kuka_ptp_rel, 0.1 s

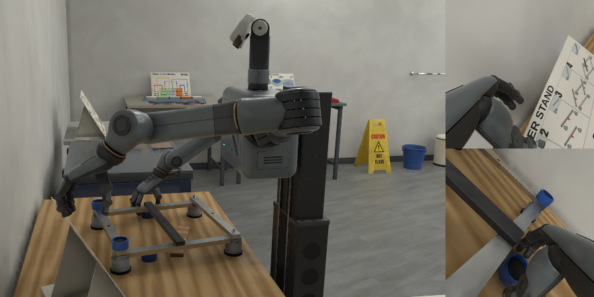R joints -47 67 5 117 66 -25 -12, 334 -461 30, 0 0 -100, 96 29 0, 64, tips 17 7 124, 27 88 125, 6 86 125, -16 86 121. L joints 65 104 -68 123 88 -43 22, 557 331 325, 0 0 -100, -95 32 0, 62, tips 16 -8 123, 27 -86 125, 6 -86 125, -16 -86 121. Torso joints 735. Base. Camera 546 1445 712, -25 -94 -22, -97 25 3

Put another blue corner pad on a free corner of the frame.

R: PTP_REL {A1 0.14, A2 -0.04, A3 -0.16, A4 -0.11, A5 -0.05, A6 0.04, A7 -0.03}
R: GRIP(58.1)
R: SET_thumb({thumb_x 0.1, thumb_y 1.4, thumb_z 0.0})
R: SET_index({index_x -0.2, index_y -1.6, index_z 0.0})
R: SET_middle({middle_x 0.0, middle_y -1.3, middle_z 0.0})
L: GRIP(62.3)
